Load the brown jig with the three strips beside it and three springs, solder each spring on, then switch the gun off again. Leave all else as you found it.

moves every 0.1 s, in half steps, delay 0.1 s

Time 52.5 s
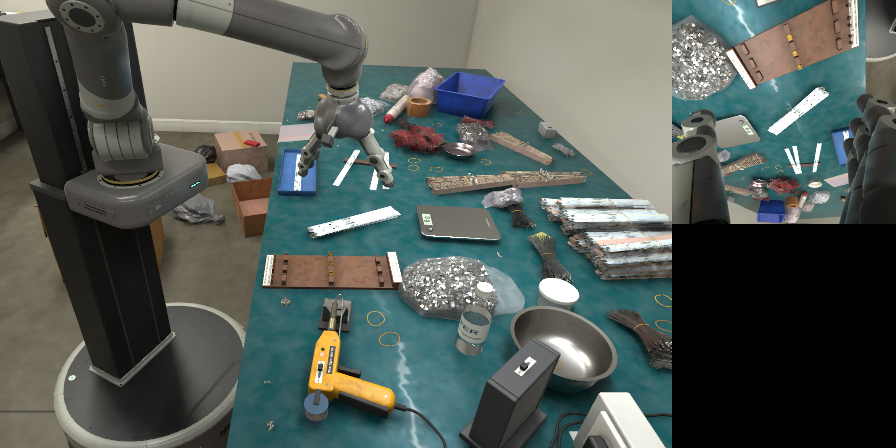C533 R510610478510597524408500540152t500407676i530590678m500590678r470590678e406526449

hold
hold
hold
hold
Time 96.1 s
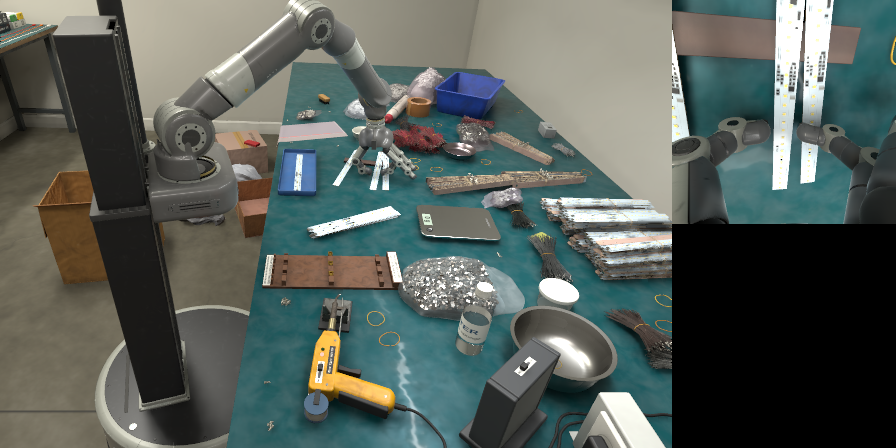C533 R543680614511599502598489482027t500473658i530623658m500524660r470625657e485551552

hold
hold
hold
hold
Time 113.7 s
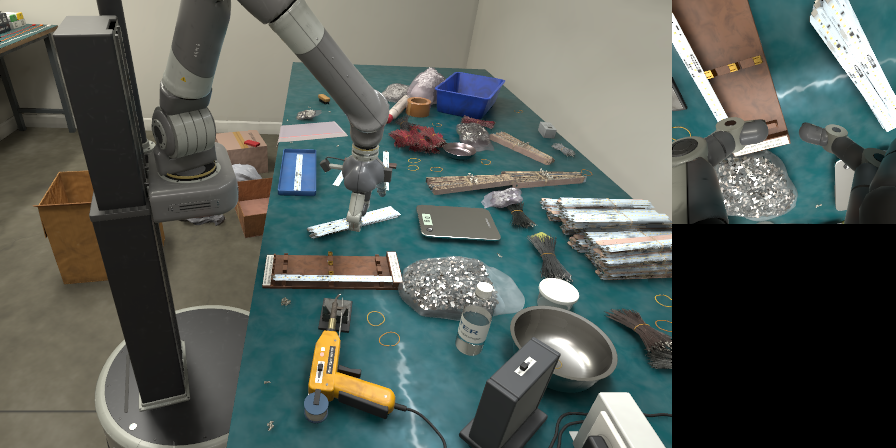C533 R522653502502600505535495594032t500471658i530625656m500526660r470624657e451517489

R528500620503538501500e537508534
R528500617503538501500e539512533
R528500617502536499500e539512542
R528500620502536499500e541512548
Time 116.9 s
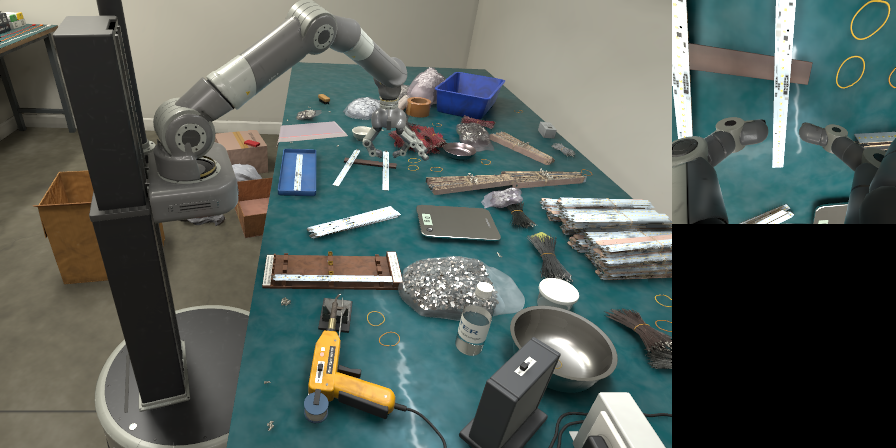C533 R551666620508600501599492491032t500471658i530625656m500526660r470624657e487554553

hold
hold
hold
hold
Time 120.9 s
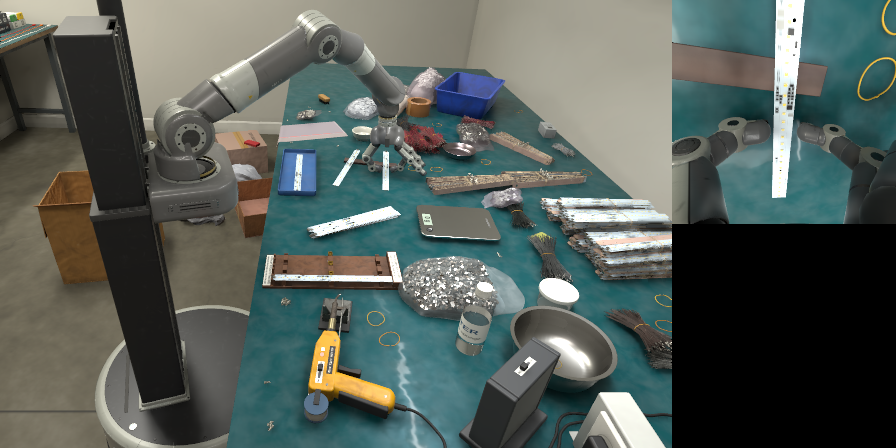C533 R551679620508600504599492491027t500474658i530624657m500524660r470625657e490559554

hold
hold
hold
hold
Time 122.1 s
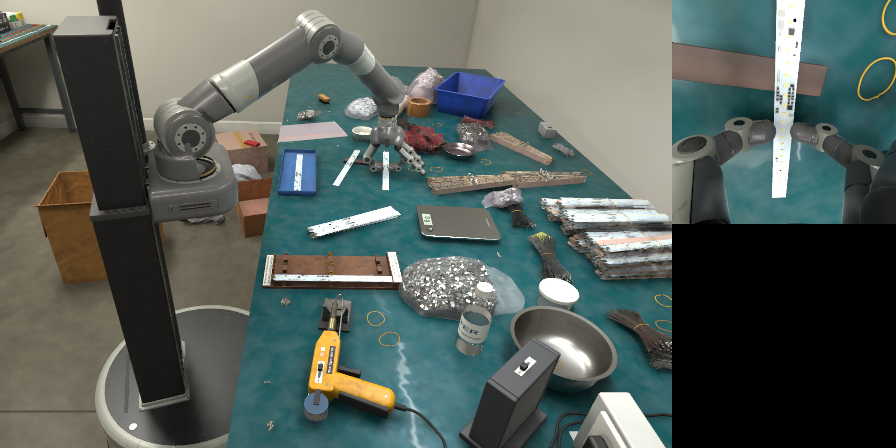C533 R551679620508600504599492491013t500479659i530624657m500516661r470625657e490559554

Rt500501498i500495504m500497497r500497503
Ri500494505r500495504
Rt500502499i500493505m500496498r500494505
Ri500494505m500496499r500495504
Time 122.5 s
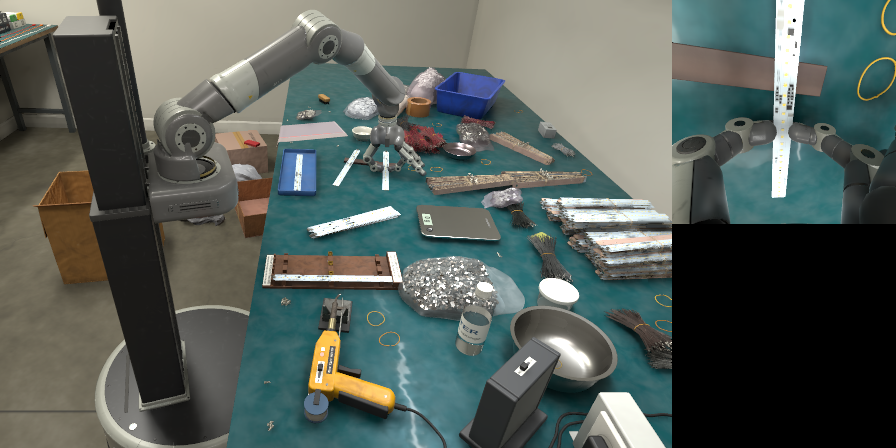C533 R551679620508600504599492491011t500480657i530620661m500515659r470621660e490559554

Ri500495504r500494505
Ri500496503r500494504
Ri500495504r500496503
hold
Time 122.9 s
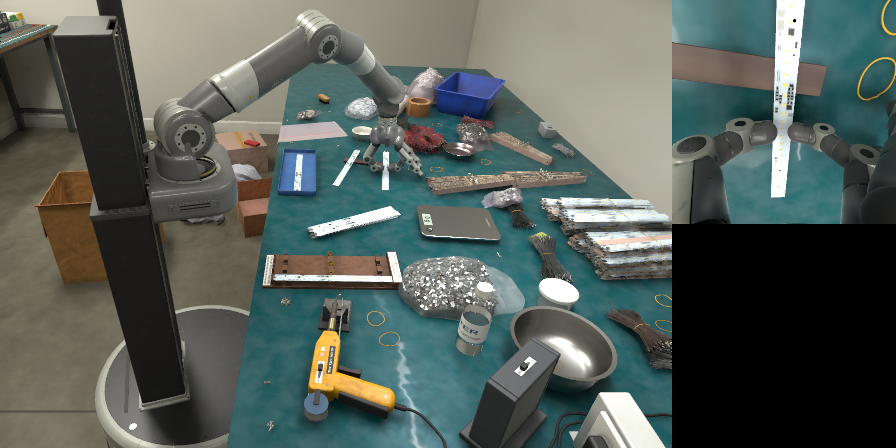C533 R551679620508600504599492491010t500481657i530614665m500514660r470614666e490559554

Rr500497502
hold
hold
hold
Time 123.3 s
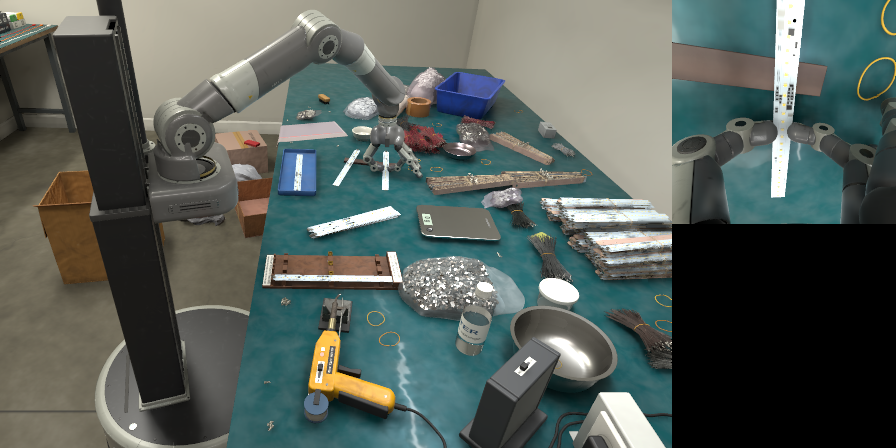C533 R551679620508600504599492491009t500481657i530611668m500513660r470611668e490559554

R500484500
R500462500t500502499i500498501m500496498r500498501
R500434500t500503499i500496502m500496498r500495503
R499416498i500495503r500494504
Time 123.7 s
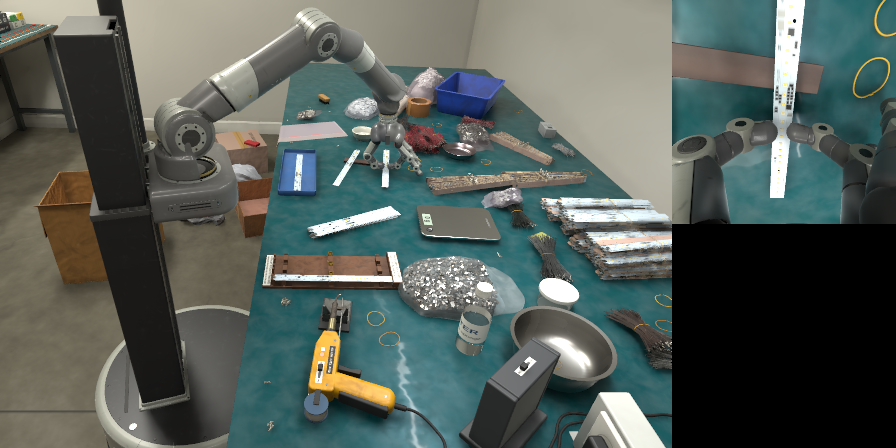C533 R551674620508600504599492490008t500481657i530610669m500512660r470609669e488555553

R495410487500496500500i500494503m500496498r500493504e482452471
R491416471500490500500t500503499i500494503
R482442435499478503500i500495503
R472468404499466503500r500498501
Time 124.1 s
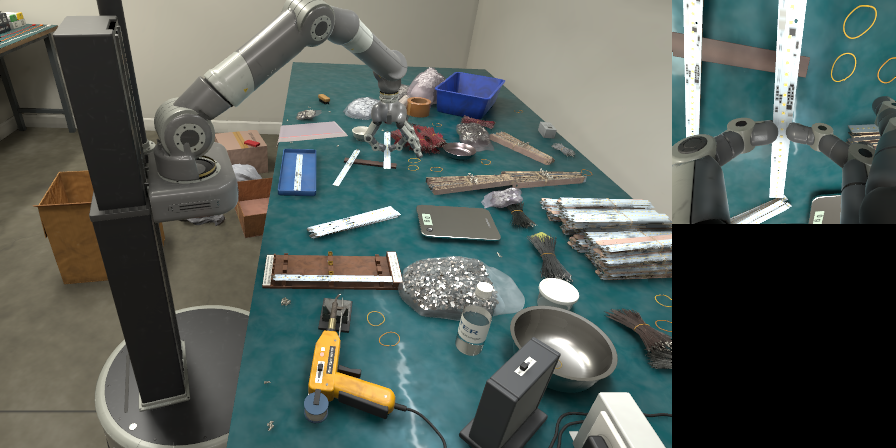C533 R550655615509599505600491496007t500482657i530603672m500512660r470602673e483543544

R467488383499460503500
R463496376497460504500
R463502376497460504500
R463502376497458504500
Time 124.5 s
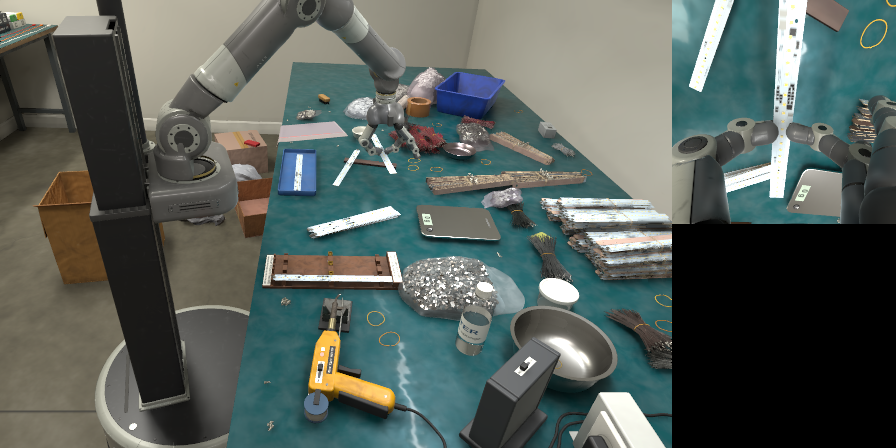C533 R542653590506600506596493526007t500482657i530601674m500512660r470601673e477531525

R463500376497458502500
R463500376497458502500e465468425
R463500376497458504500e464472426
R463500376497460504500e460476433
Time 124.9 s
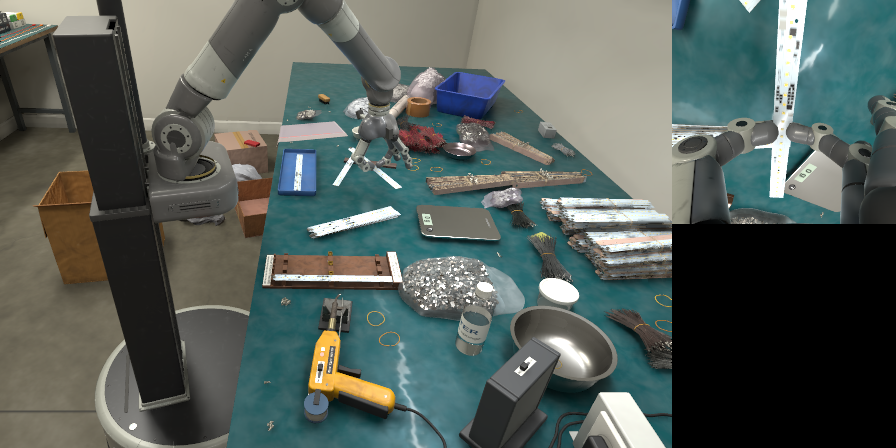C533 R534653563504600506583493556007t500482657i530601674m500512660r470601673e468523509

R461500377497460502500
R464500378497458502500
R464500378497458504500
R463502376497460502500
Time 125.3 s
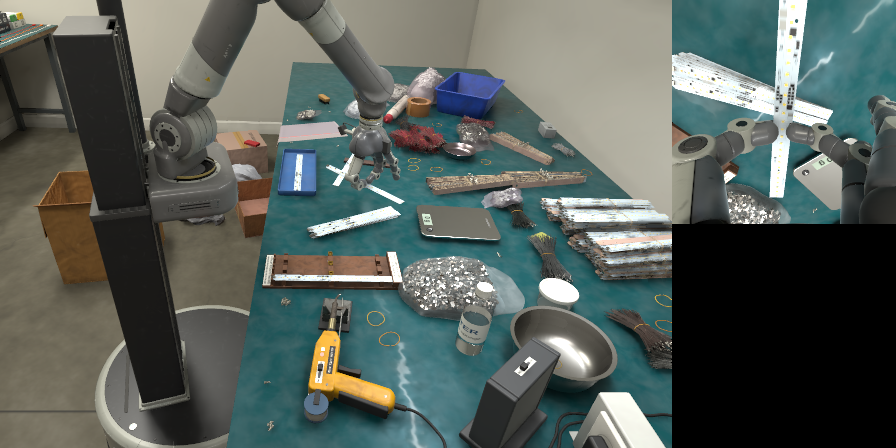C533 R526653536502600505561495579007t500482657i530601674m500512660r470601673e457518497

R463502376498460501500
R464500378498458501500
R464500378497458502500
R462500379496460500500
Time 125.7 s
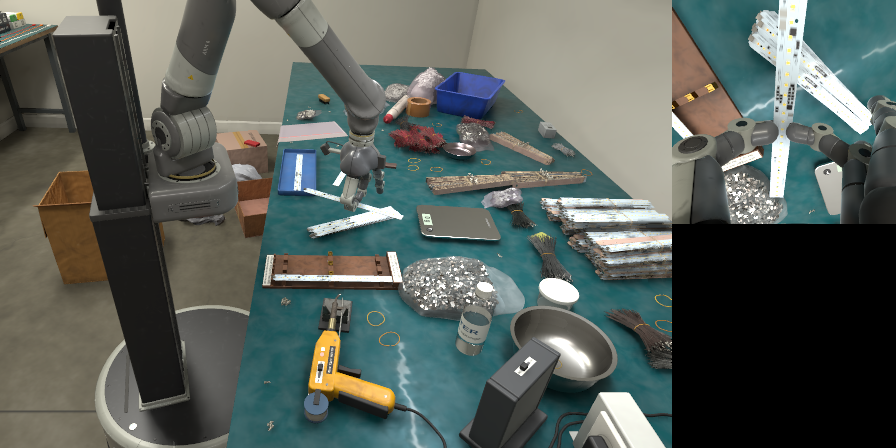C533 R517653509500600505533496594007t500482657i530601674m500512660r470601673e447515489

R462500379496460500500
R464504383496460500500
R473530405498468501500e492512452
R482558435498478501500e518524442
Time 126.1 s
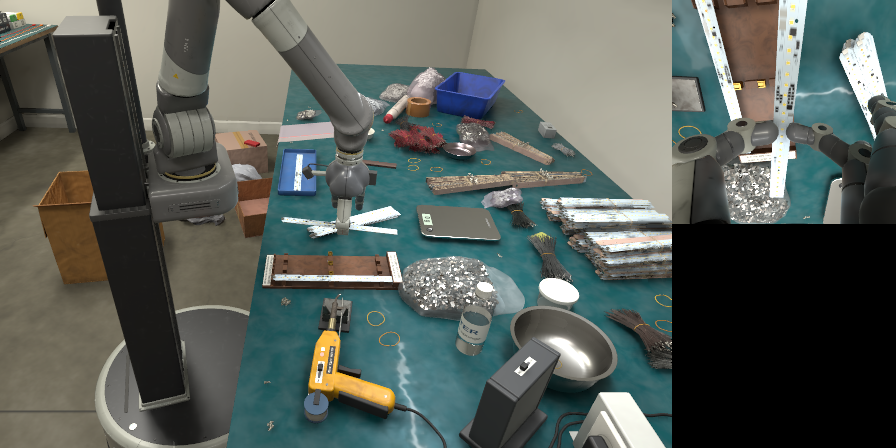C533 R509654483500600502504498600007t500482657i530601674m500512660r470601673e441515482

R493568467e535528453
R498560492
R499536503497500499500
hold
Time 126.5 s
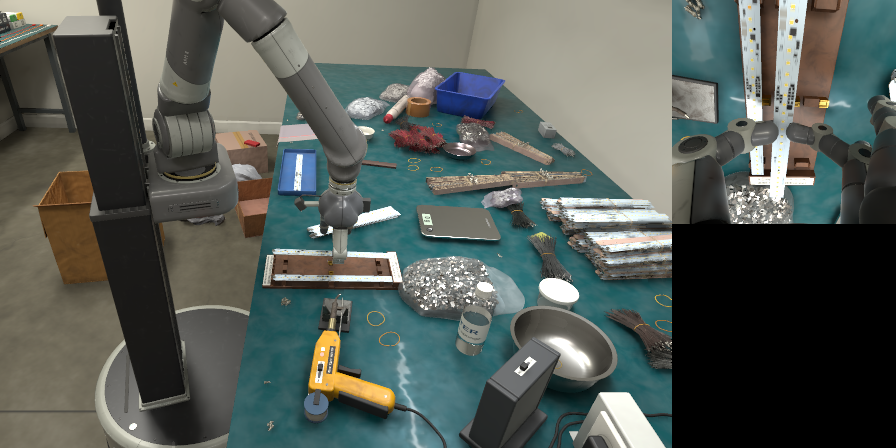C533 R507667477499600502497498600007t500482657i530601674m500512660r470601673e447521474

hold
hold
hold
hold
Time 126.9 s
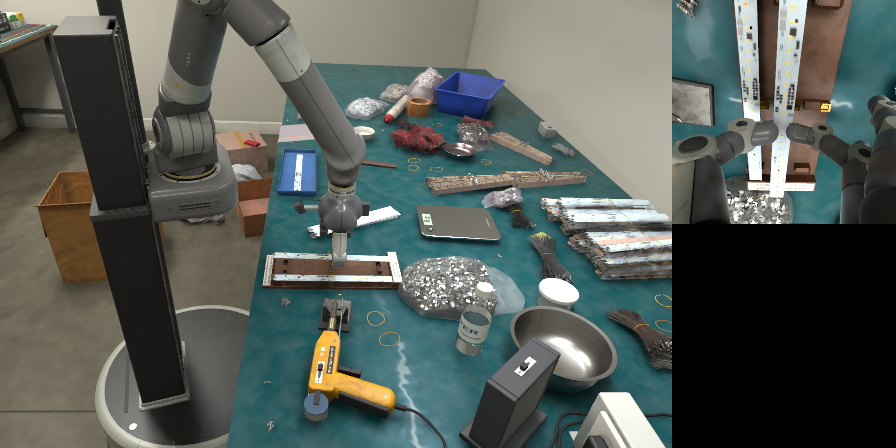C533 R507668477499600502497498600007t500482657i530601674m500512660r470601673e447520474

hold
hold
hold
hold
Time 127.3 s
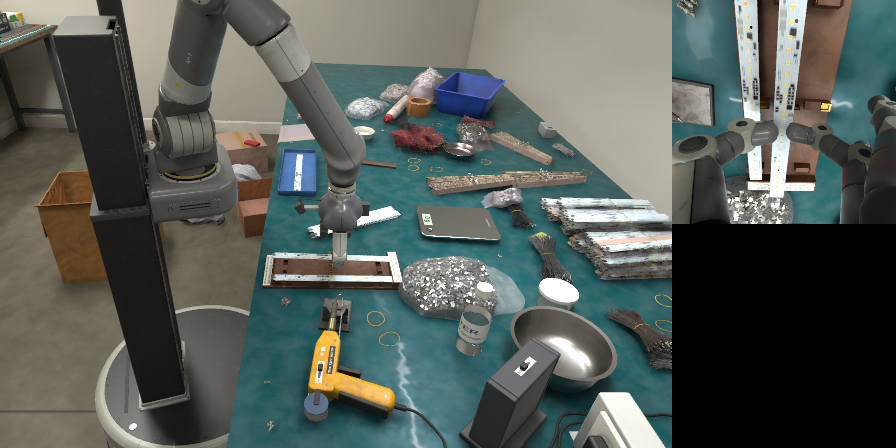C533 R507668477499600502497498600007t500482657i530601674m500512660r470601673e447520474

hold
hold
hold
hold
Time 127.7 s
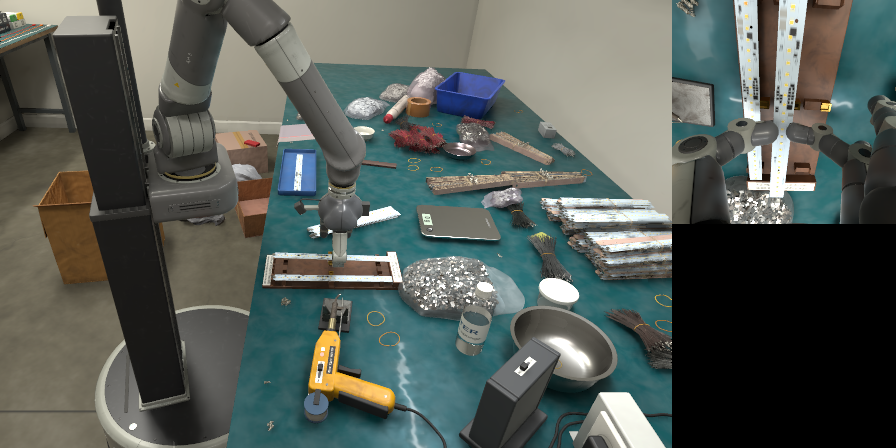C533 R507668477499600502497498600007t500482657i530601674m500512660r470601673e447520474

hold
hold
hold
hold
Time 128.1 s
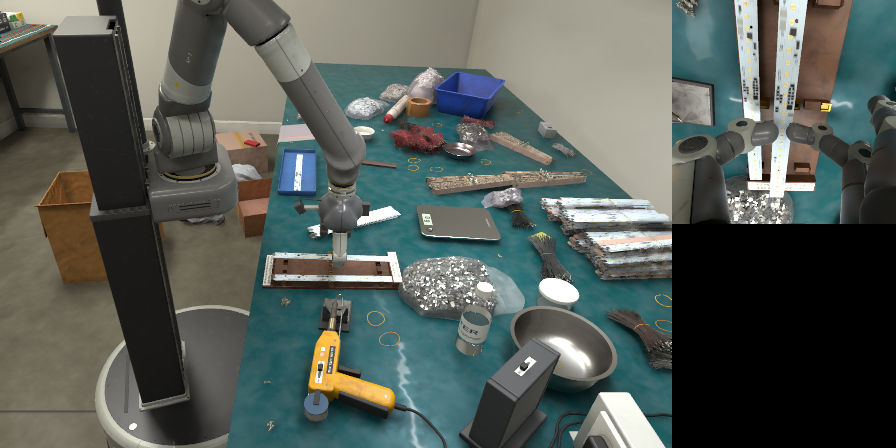C533 R507668477499600502497498600007t500482657i530601674m500512660r470601673e447520474

hold
hold
hold
hold
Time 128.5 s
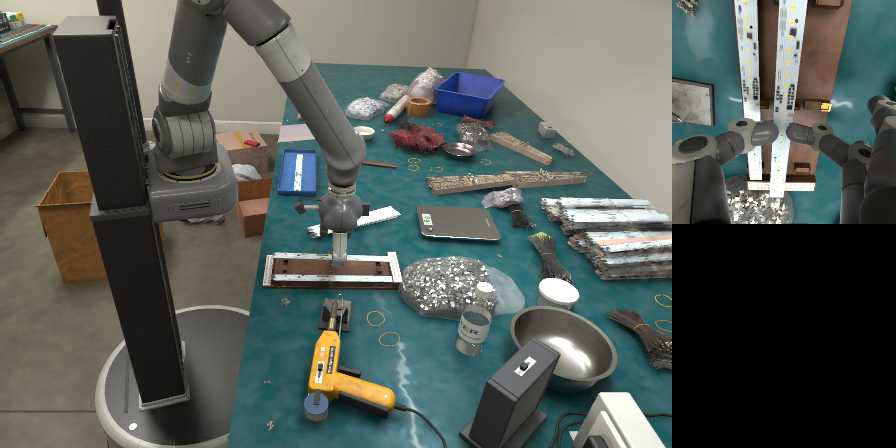C533 R507668477499600502497498600007t500482657i530601674m500512660r470601673e447520474

hold
hold
hold
hold
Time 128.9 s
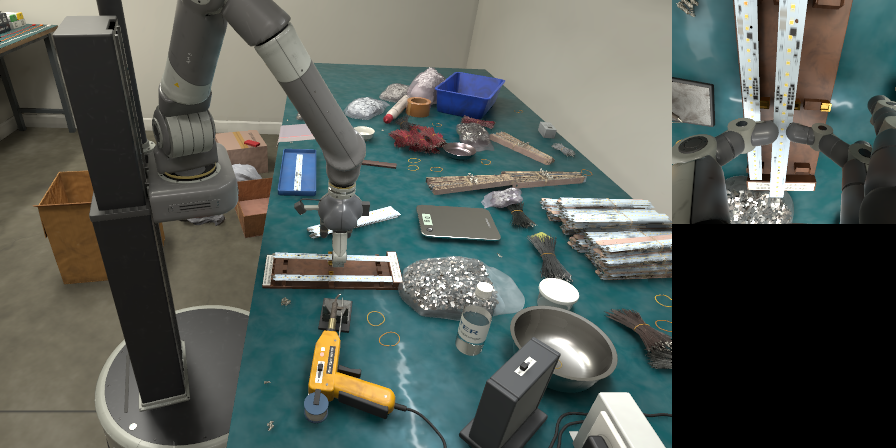C533 R507668477499600502497498600007t500482657i530601674m500512660r470601673e447520474

hold
hold
hold
hold
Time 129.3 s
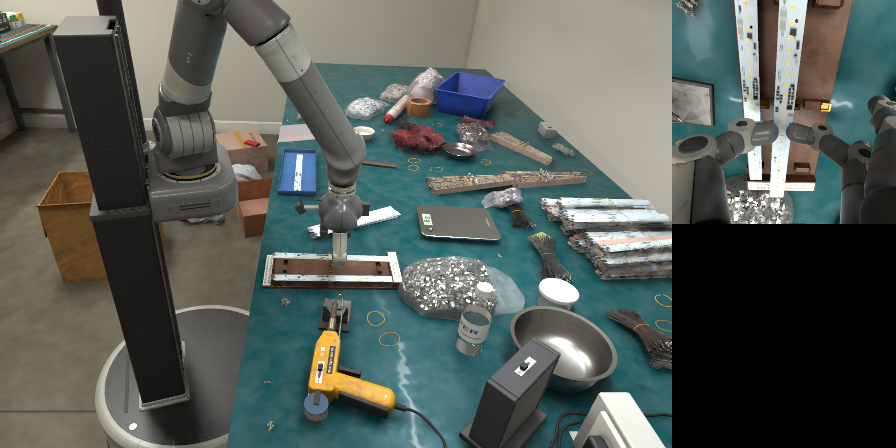C533 R507668477499600502497498600007t500482657i530601674m500512660r470601673e447520474

hold
hold
R501518497499496503500
R501534497500494504500
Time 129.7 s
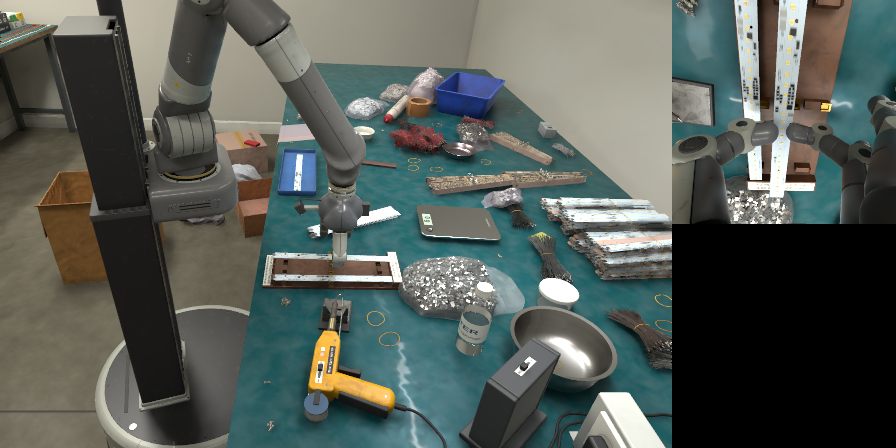C533 R507668477499600502496498600007t500482657i530601674m500512660r470601673e449521473

R502534499
R500524500
R501512502
R503504501
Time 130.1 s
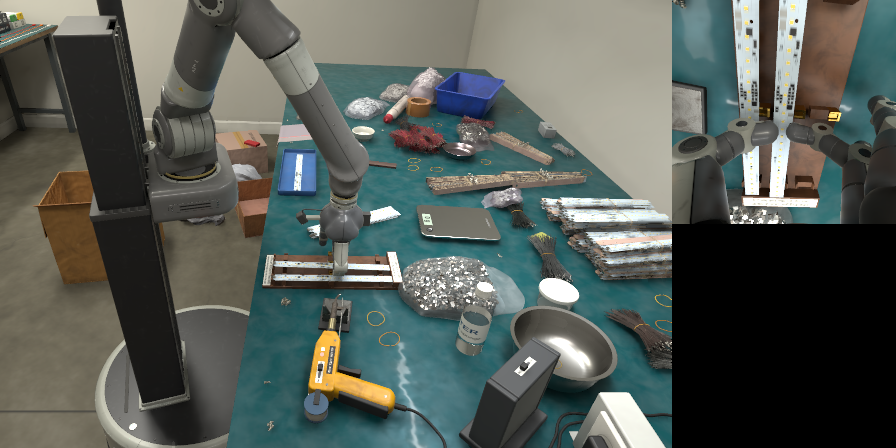C533 R507675477497600502494498600007t500482657i530601674m500512660r470601673e453525471

R504500500
hold
R502500499499500498500
R502502499
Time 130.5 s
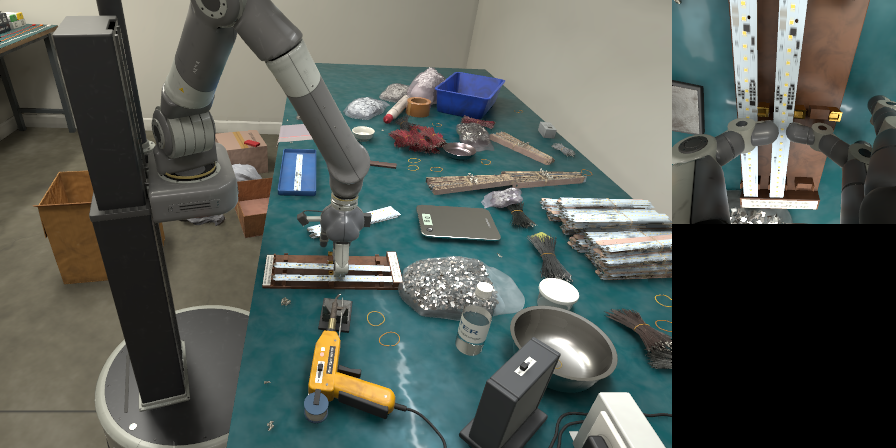C533 R508675477497600502494498600007t500482657i530601674m500512660r470601673e454525471

R502504499501500497500
R500504500501500497500
hold
hold
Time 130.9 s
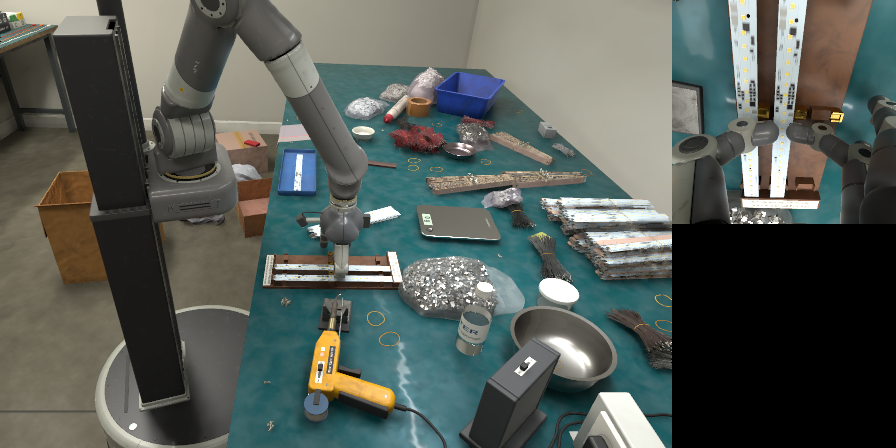C533 R508675477499600502494498600007t500482657i530601674m500512659r470601673e453525471

hold
hold
Ri500502499r500501499
Rt500498500i500511493m500502500r500511494
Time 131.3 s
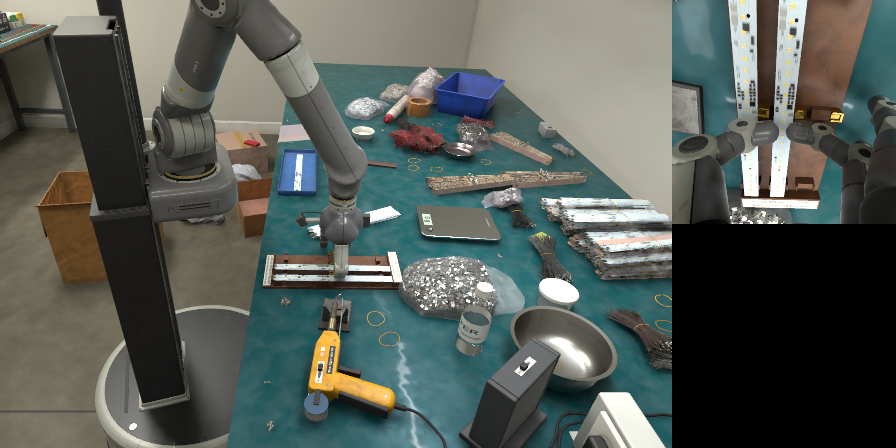C533 R508675477499600502494498600007t500482657i530601674m500512659r470601673e453525471

Rt500493501i500519487m500509500r500519488
Rt500492502i500519486m500511501r500519487
Rt500493501i500513490m500511501r500512490
Ri500508494m500505501r500507494
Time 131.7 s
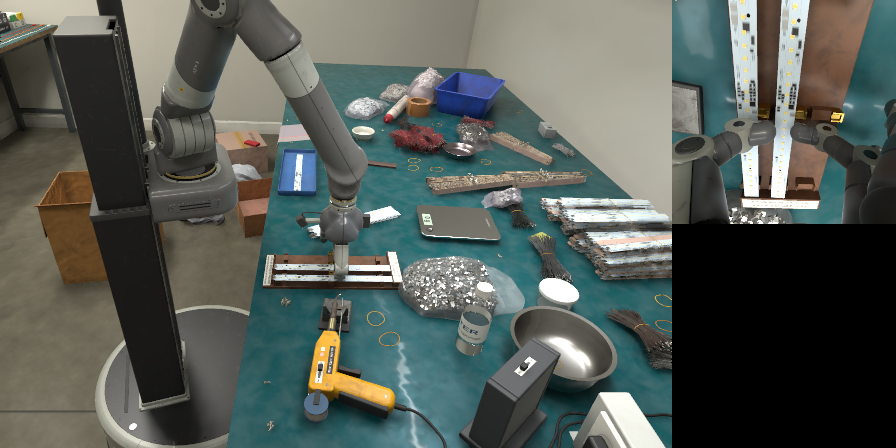C533 R508676477499600502494498600020t500477658i530619661m500521660r470620661e453525471

Rt500496501
Rt500497501
Rt500497501m500499500
hold
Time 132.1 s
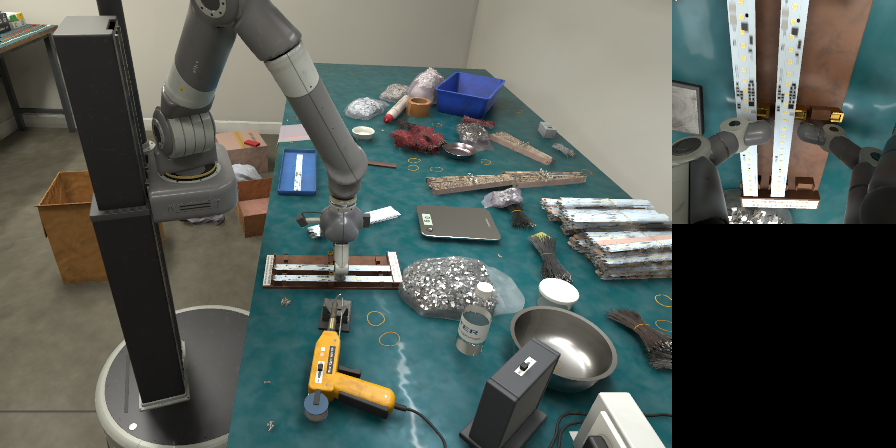C533 R508675477499600502494498600026t500475657i530625657m500524661r470625657e453525471

hold
hold
hold
hold
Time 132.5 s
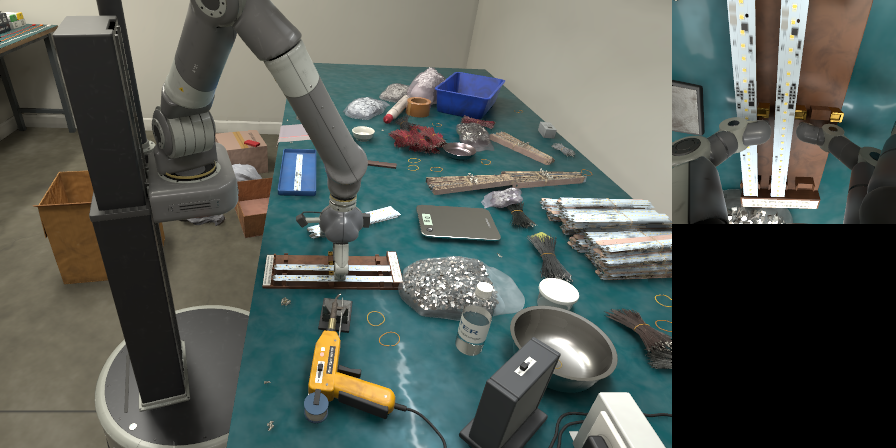C533 R508675477499600501494498600026t500474657i530625657m500523660r470625657e453525471

hold
hold
hold
hold
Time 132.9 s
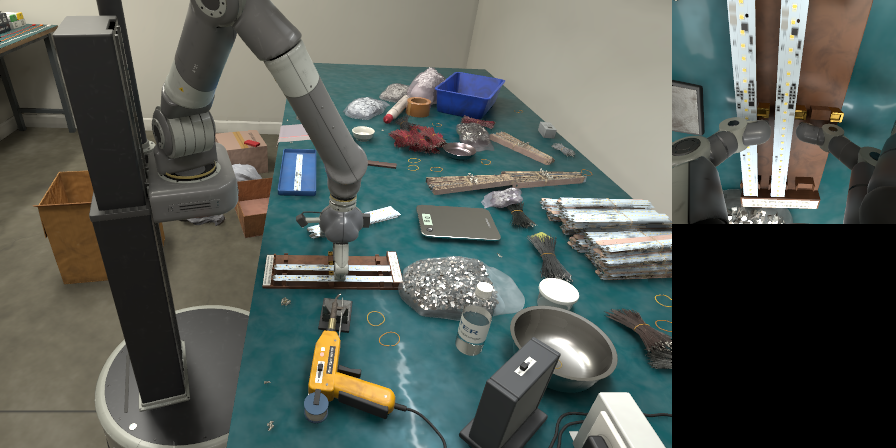C533 R508675477499600501494498600026t500474657i530625657m500523660r470625657e453525471

Rt500499502
hold
hold
hold
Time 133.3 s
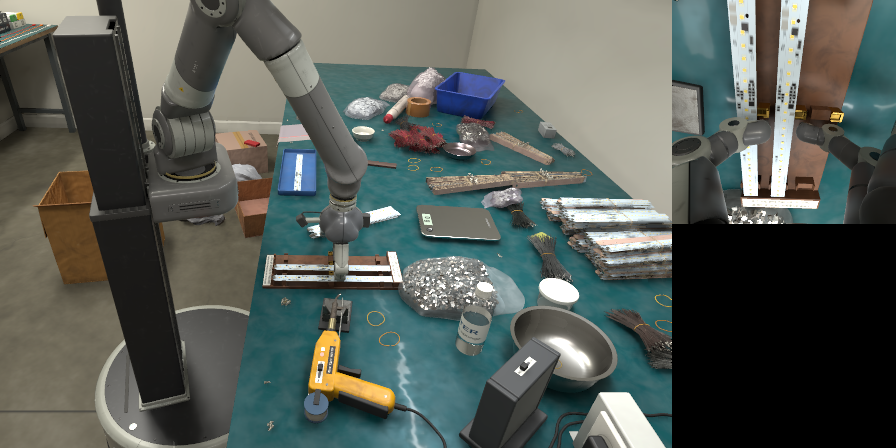C533 R508675477499600501494499600025t500474658i530625657m500523660r470625657e453525471

hold
hold
hold
hold
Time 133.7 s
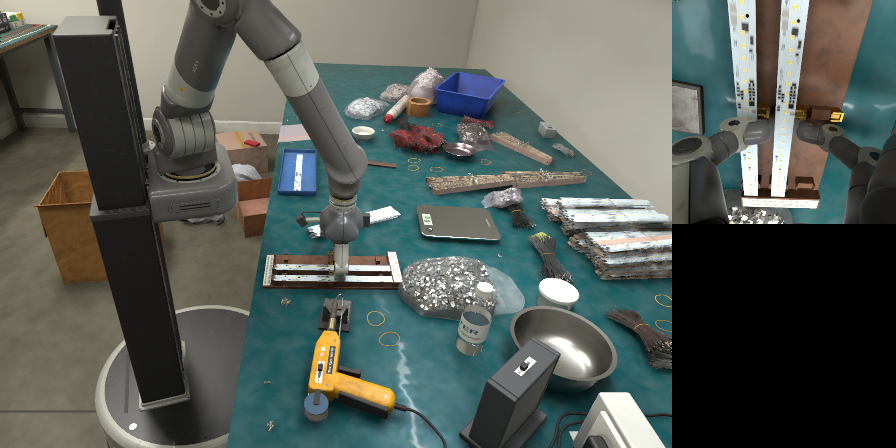C533 R508675477499600501494499600025t500474658i530625657m500523660r470625657e453525471

hold
Rt500498501
hold
hold
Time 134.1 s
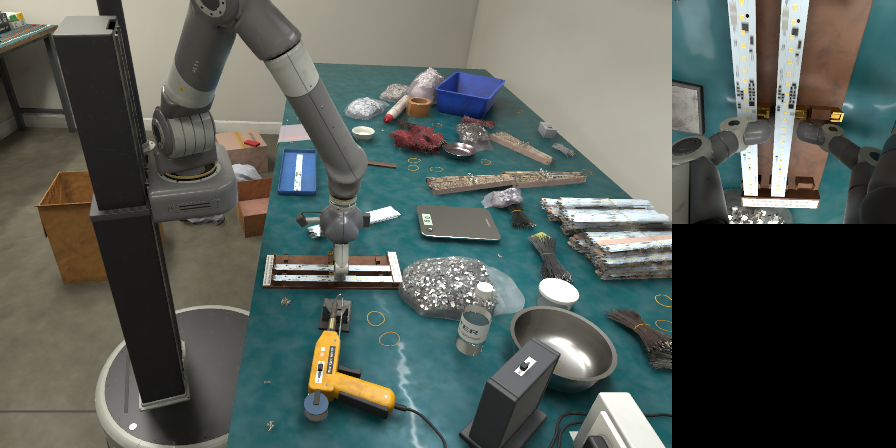C533 R508675477499600501494499600025t500474658i530625657m500523660r470625657e453525471

hold
hold
hold
hold
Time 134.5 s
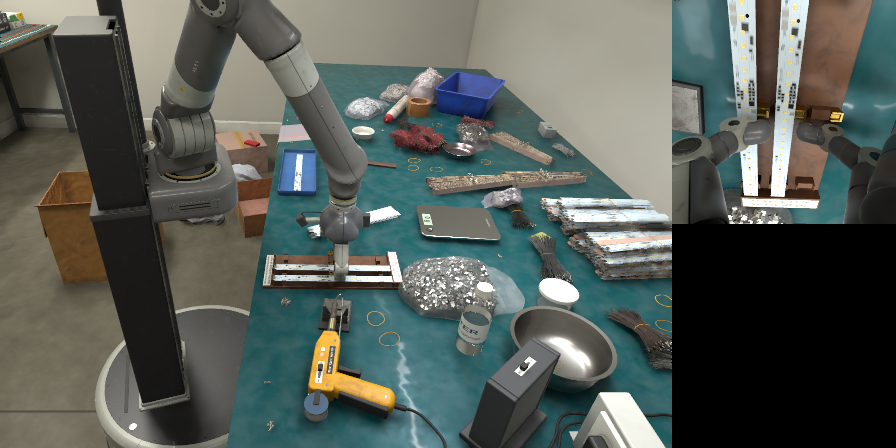C533 R508675477499600501494499600026t500474658i530625657m500523660r470625657e453525471

Rt500499500
hold
hold
hold
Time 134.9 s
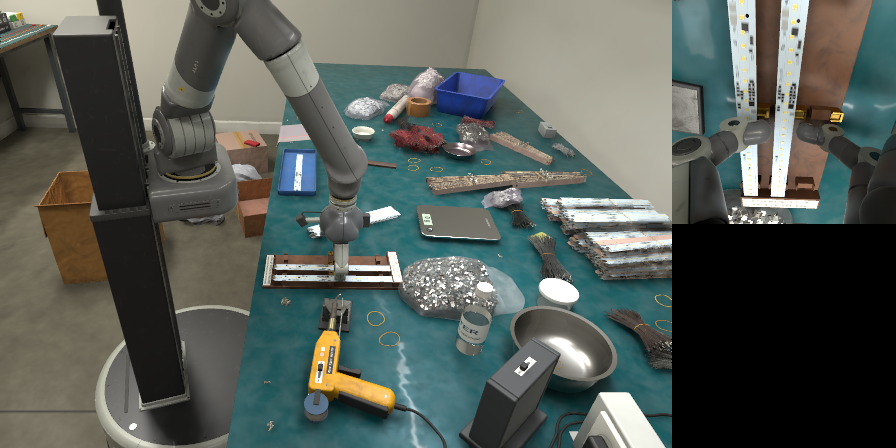C533 R508675477499600501494499600025t500474658i530625657m500523660r470625657e453525471

hold
hold
hold
hold
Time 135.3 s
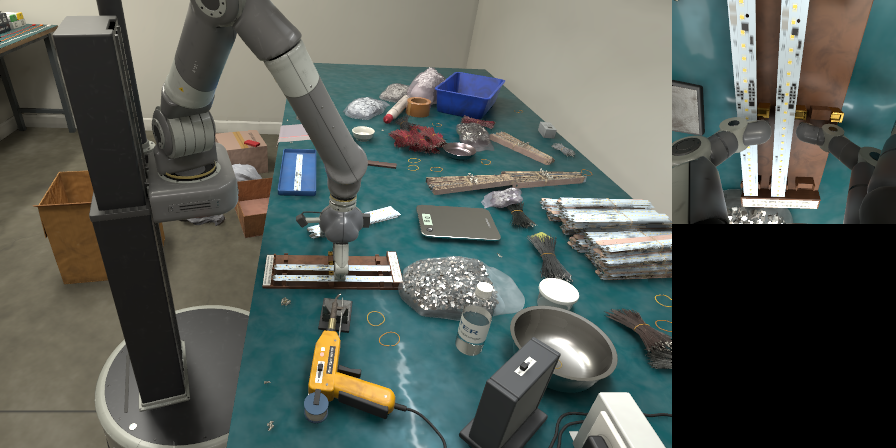C533 R508675477499600501494498600025t500474658i530625657m500523660r470625657e453525471

Rt500499501
hold
hold
hold
